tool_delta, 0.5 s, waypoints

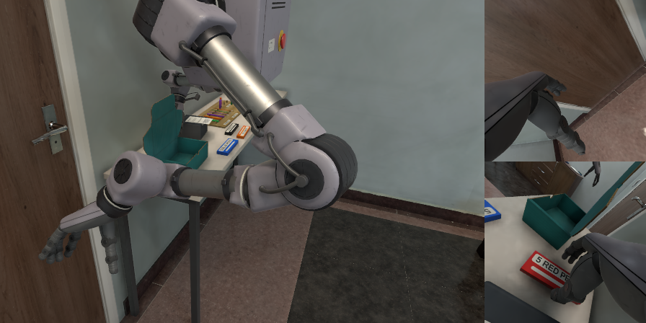R -253 575 1365, 0 100 0, -14 0 -99, 63, tips 15 8 125, 24 86 125, 5 86 125, -14 86 122, -36 86 109. L -279 489 497, -8 94 -32, 95 -2 -30, 96, tips 15 12 123, 26 -105 124, 5 -106 125, -16 -106 122, -40 -102 103. Base. Camera 624, 2 45 89, 100 -5 0

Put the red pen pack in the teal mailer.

R500500532500500500501t500499500i500499500m500500500r500500500l500499501 L500500500 B500500500
